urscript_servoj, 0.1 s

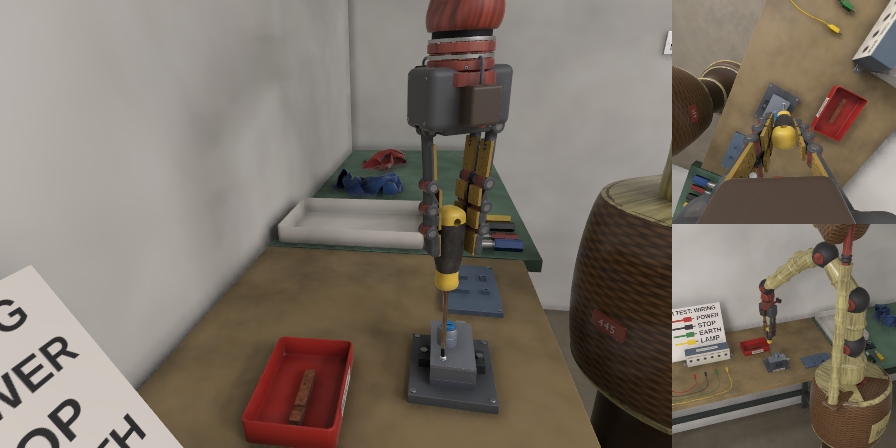R joints -6 1 34 98 0 47 -87, 525 53 223, -1 -1 -100, 100 6 -1, 31. Torso joints 261. Camera 753 448 412, -22 -91 -36, -97 25 -4
servoj([-0.1092, 0.0136, 0.5980, 1.7120, -0.0084, 0.8220, -1.5122])
rq_move(195)
set_torso([0.261])

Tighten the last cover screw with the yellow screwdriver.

servoj([-0.1088, 0.0113, 0.6018, 1.7176, -0.0090, 0.8076, -0.9888])
rq_move(253)
